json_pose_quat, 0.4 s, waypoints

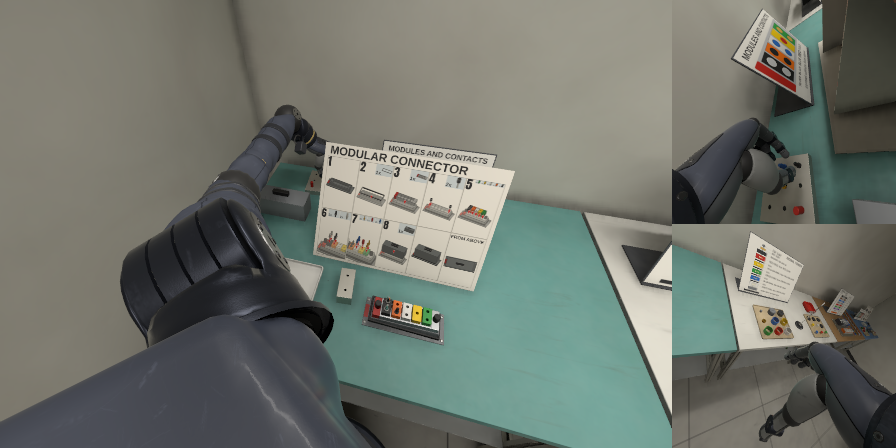R 409 -364 337, 0 0 -100, 100 0 0, 96, tips 15 -12 123, 21 106 124, 4 106 125, -13 107 122, -28 104 102. L 439 679 70, -1 -2 -100, -94 33 0, 5, tips 15 -32 124, 15 -62 126, 6 -43 74, -10 -40 66, -22 -39 60. Base. Head 59 49. Camera 92 67 647, 34 56 -75, 85 -52 0
{"right": {"position": [0.409, -0.364, 0.337], "rotation": [0.000, 0.707, 0.707, 0.000], "gripper": 0.096, "thumb": [0.015, -0.012, 0.123], "index": [0.021, 0.106, 0.124], "middle": [0.004, 0.106, 0.125], "ring": [-0.013, 0.107, 0.122], "little": [-0.028, 0.104, 0.102]}, "left": {"position": [0.439, 0.679, 0.070], "rotation": [0.009, 0.577, -0.817, 0.006], "gripper": 0.005, "thumb": [0.015, -0.032, 0.124], "index": [0.015, -0.062, 0.126], "middle": [0.006, -0.043, 0.074], "ring": [-0.010, -0.040, 0.066], "little": [-0.022, -0.039, 0.060]}, "base": [0.000, 0.000, 0.000], "head": [1.025, 0.852]}

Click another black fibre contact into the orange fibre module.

{"right": {"position": [0.408, -0.364, 0.337]}, "left": {"position": [0.443, 0.679, 0.037], "rotation": [0.000, 0.569, -0.822, 0.001], "index": [0.016, -0.061, 0.126], "little": [-0.021, -0.039, 0.059]}}
